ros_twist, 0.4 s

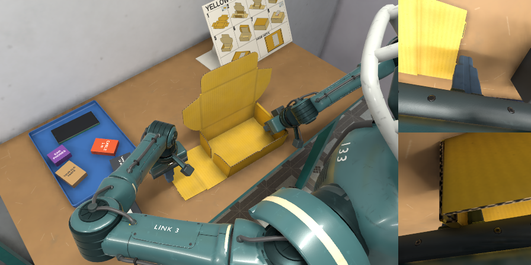R 463 -179 24, 52 0 -85, 0 100 0, 9. L 461 223 60, 0 -1 -100, -1 100 -1, 0. Base. Camera 3 415 879, 52 -34 -78, -55 -83 -1

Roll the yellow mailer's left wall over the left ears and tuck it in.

right_twist: {linear: {x: 0.000, y: 0.000, z: 0.000}, angular: {x: 0.00, y: 0.00, z: 0.00}}
right_gripper: {position: 0.007}
left_twist: {linear: {x: 0.017, y: 0.008, z: -0.112}, angular: {x: 0.00, y: 0.01, z: -0.04}}
left_gripper: {position: 0.000}
cmd_vel: {linear: {x: 0.000, y: 0.000}, angular: {z: 0.000}}
